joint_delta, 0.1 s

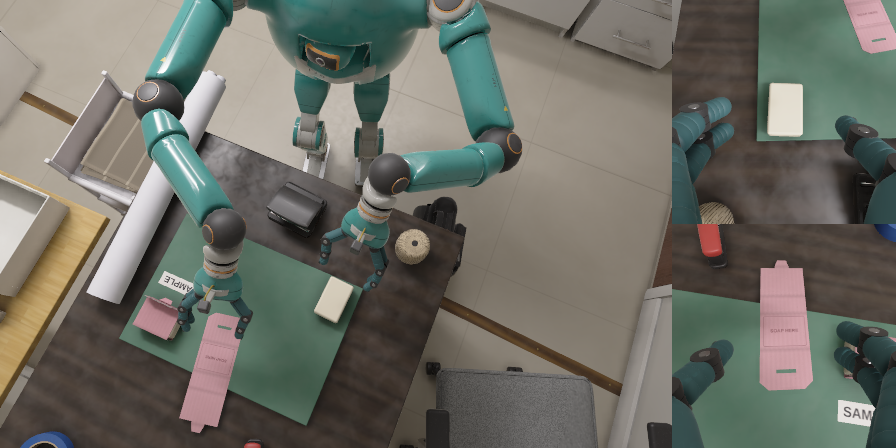R joints 107 42 -65 62 -130 71 -40, 788 -160 978, 68 -12 -73, -9 -99 9, 84, tips 0 -51 145, 12 50 147, -12 50 147. L joints 88 46 -36 99 -128 89 -52, 646 87 998, 59 -21 -78, -34 -94 -1, 85, tips 0 52 146, 12 -50 147, -12 -50 147. Torso joints 409. Base. Camera 812 76 1919, -27 -3 -96, -13 99 1

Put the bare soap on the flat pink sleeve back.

R500500500499500499500501t500500500i500500500m500500500 L500499500499500500500501t500500500i500500500m500500500 B500501500
